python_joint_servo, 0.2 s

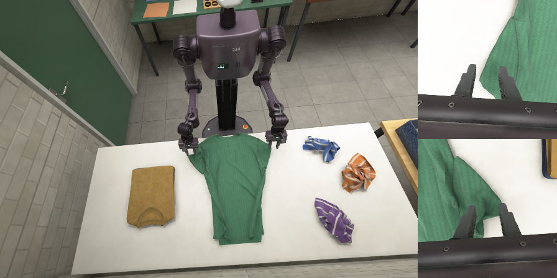R joints -8 -2 0 110 29 -86 -29, 455 -253 906, 27 0 -96, 0 -100 0, 34. L joints -12 -3 7 113 -7 -86 0, 441 247 906, 27 0 -96, 0 -100 0, 34. Torso joints 853. Base. Camera 925 -62 2014, -45 -6 -89, 3 100 -9
right.servo_j([-0.133, -0.031, -0.005, 1.919, 0.504, -1.505, -0.513])
right.gripper.move(0.034)
left.servo_j([-0.206, -0.051, 0.114, 1.980, -0.128, -1.494, 0.002])
left.gripper.move(0.034)
torso.move(0.853)
base.move(0.000, 0.000, 0.000)

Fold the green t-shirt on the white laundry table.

right.servo_j([-0.165, 0.029, -0.037, 1.947, 0.520, -1.599, -0.478])
left.servo_j([-0.263, -0.046, 0.096, 2.031, -0.118, -1.575, 0.020])
